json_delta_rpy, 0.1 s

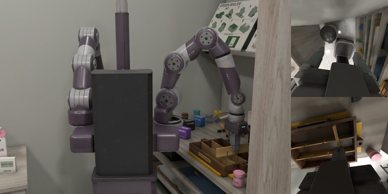R -17 -466 91, 0 0 -100, -94 -34 0, 3. L 430 162 133, 0 0 -100, 0 -100 0, 94. Base. Camera -1270 -67 605, 97 -2 -22, -2 -100 -1

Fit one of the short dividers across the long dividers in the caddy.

{"right": {"position": {"x": 0.2, "y": -0.2, "z": -5.3}, "rotation": {"roll": 0.0, "pitch": 0.3, "yaw": 0.0}, "grip": 0.00}, "left": {"position": {"x": -0.1, "y": 0.3, "z": 0.0}}}
